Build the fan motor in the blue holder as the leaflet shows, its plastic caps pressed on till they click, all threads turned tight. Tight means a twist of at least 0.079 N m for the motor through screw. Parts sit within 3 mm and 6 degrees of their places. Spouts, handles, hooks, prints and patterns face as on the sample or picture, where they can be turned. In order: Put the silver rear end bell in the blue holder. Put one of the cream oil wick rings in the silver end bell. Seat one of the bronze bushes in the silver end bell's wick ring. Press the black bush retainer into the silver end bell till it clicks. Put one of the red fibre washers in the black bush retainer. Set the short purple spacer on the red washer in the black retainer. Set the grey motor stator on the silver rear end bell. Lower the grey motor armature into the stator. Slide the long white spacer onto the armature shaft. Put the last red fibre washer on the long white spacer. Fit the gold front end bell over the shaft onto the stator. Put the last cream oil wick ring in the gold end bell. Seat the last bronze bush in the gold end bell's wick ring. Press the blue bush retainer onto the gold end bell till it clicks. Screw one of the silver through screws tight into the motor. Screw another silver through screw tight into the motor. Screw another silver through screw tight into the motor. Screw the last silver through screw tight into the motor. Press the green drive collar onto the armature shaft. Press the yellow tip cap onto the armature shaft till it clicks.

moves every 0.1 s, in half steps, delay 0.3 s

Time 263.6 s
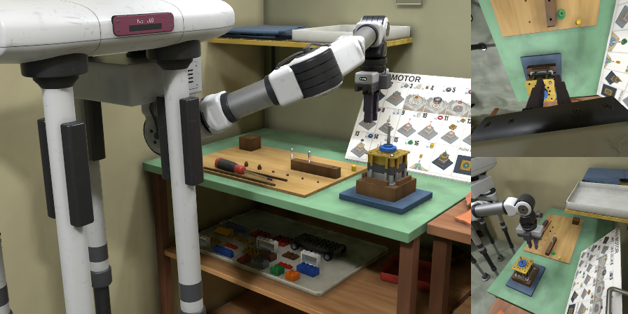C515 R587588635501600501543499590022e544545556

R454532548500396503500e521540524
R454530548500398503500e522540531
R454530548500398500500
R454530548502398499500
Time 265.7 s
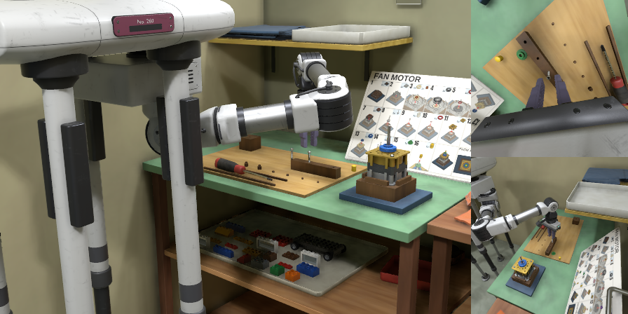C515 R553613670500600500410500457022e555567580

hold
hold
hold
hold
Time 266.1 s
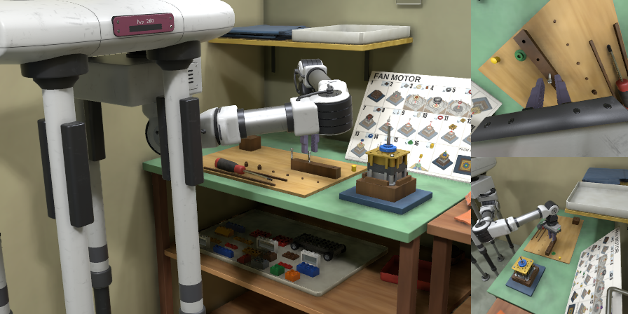C515 R554617671500600500410500457022e555569580

R500496500
R500482500
R500464497500498500500
R504440489500492500500
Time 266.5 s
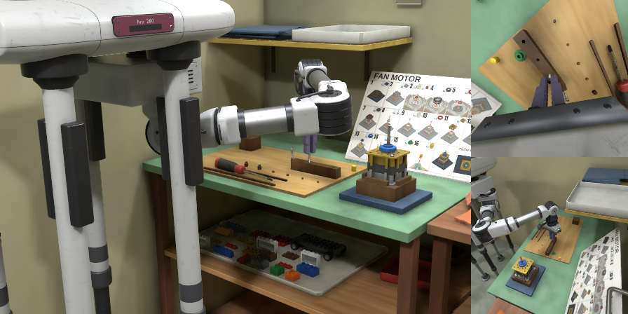C515 R553617671500600500410500457008e555569580

R513426477500482500500e490444480
R529428450500454500500e483436452
R543442424500424500500e479444430
R552452407498406501500e481474419
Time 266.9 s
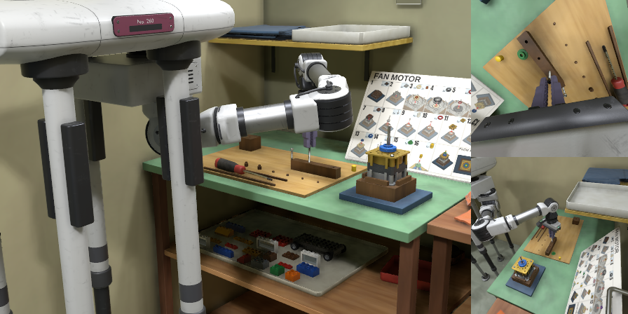C515 R554611670500600500410500455008e555566580

R552454404498402501500e475470421
R554456406498402501500e474480424
R554454406500402500500e471476429
R554454406498402501500e471482436
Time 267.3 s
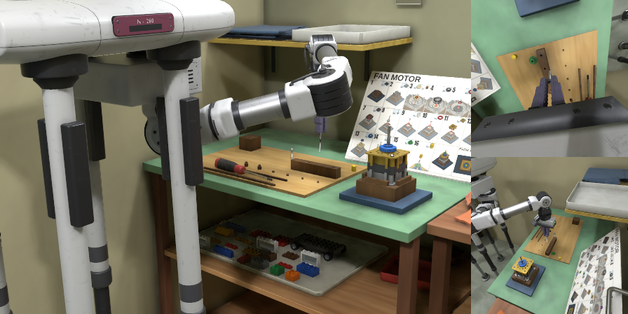C515 R563597654500600500445500416008e550555564

R552454407500402500500e466474440
R550458408500404500500e468476449
R550464414500408500500e476492456
R544478423500420500500
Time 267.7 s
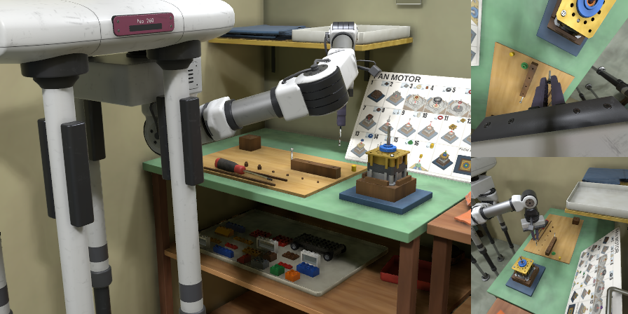C515 R572589638500600500500500400008e546551553

R537496436500434500500
R524514456499458498500
R513524477497478500500e492502486
R505520491498492501500
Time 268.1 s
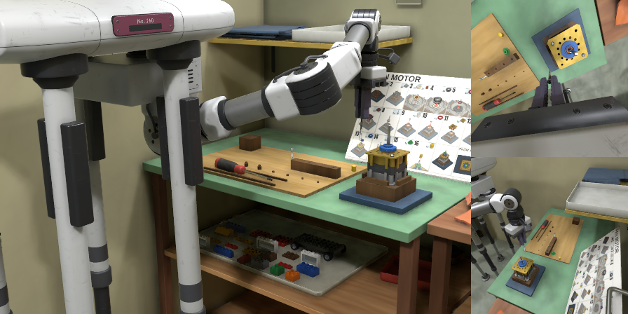C515 R582582621500600501558500419008e541550544

R502508499
hold
hold
hold
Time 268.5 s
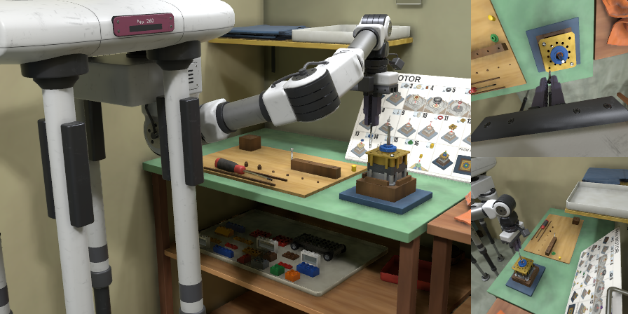C515 R586585614500600500574500432008e539552540

hold
R501504502
R501508502
R502510503
R502510503
R502512503
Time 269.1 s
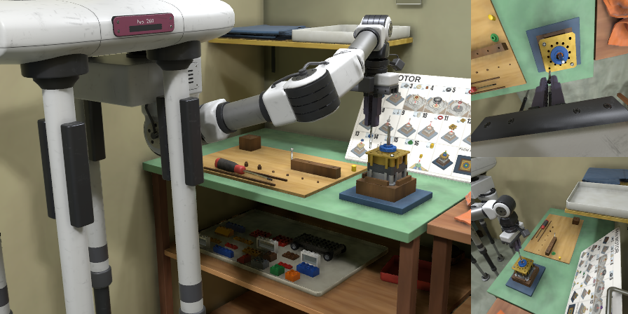C515 R586585615500600500574500432008e539552540

R501512502
R500512500
R499512498
R499514498
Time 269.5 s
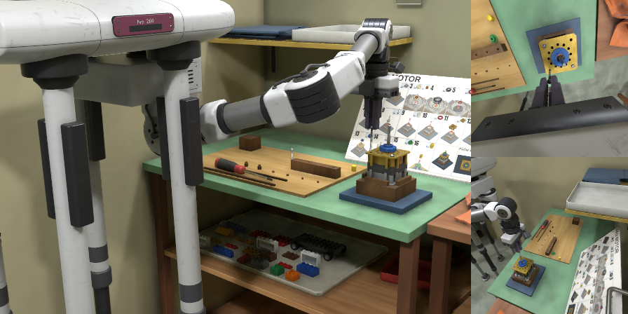C515 R586588615500600500574500432008e540553541

R500512500
R500512500
R500512500
R499512498
